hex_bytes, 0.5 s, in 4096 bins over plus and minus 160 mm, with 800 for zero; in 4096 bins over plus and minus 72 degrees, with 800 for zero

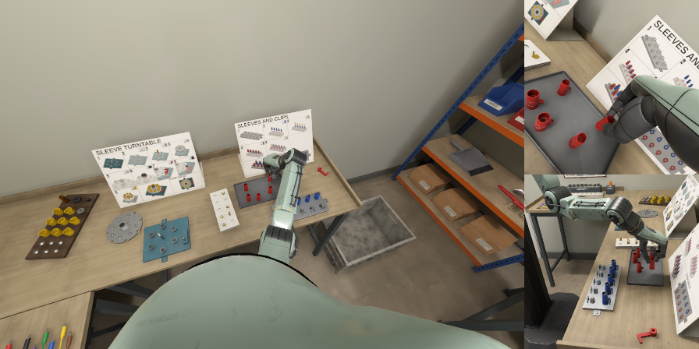R 42 803 626, -2 100 3, -56 -4 82, 4, tips 19 38 149, 21 72 150, 8 52 85, -14 49 76. Base. Head -17 52. Camera 884, 0 79 62, 100 0 0

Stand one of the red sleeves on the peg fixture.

8D55AA5048CB80EAB0FFF8008008008008008008017FC7B18008107C9800800800800800
